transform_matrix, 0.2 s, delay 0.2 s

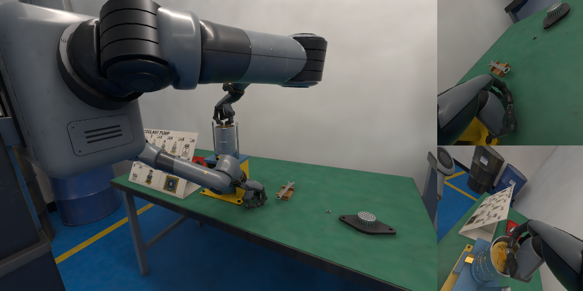R 578 12 305, 0 -2 -100, 19 98 -1, 0, tips 17 35 107, 25 59 108, 6 43 66, -13 41 59. L 523 -147 -1, 1 1 -100, -94 34 -1, 2, tips 18 -32 107, 25 -56 109, 6 -45 63, -14 -42 57. Base. Camera -94 -499 456, 74 61 -27, 62 -78 -8
right matrix: -0.982 0.188 0.001 0.578 0.188 0.982 -0.015 0.012 -0.004 -0.015 -1.000 0.305; gripper: 0.000; thumb: 0.017 0.035 0.107; index: 0.025 0.059 0.108; middle: 0.006 0.043 0.066; ring: -0.013 0.041 0.059
left matrix: -0.335 -0.942 0.009 0.523 -0.942 0.335 0.008 -0.147 -0.011 -0.006 -1.000 -0.001; gripper: 0.002; thumb: 0.018 -0.032 0.107; index: 0.025 -0.056 0.109; middle: 0.006 -0.045 0.063; ring: -0.014 -0.042 0.057
base: 0.000 0.000 0.000

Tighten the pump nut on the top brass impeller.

right matrix: -0.593 0.805 0.003 0.578 0.805 0.593 -0.016 0.009 -0.015 -0.007 -1.000 0.302; thumb: 0.018 0.042 0.104; index: 0.025 0.053 0.105; middle: 0.006 0.044 0.063; ring: -0.013 0.042 0.057
left matrix: -0.336 -0.942 0.008 0.523 -0.942 0.336 0.009 -0.147 -0.011 -0.004 -1.000 -0.003; gripper: 0.000; thumb: 0.019 -0.040 0.105; index: 0.024 -0.049 0.105; ring: -0.013 -0.042 0.057
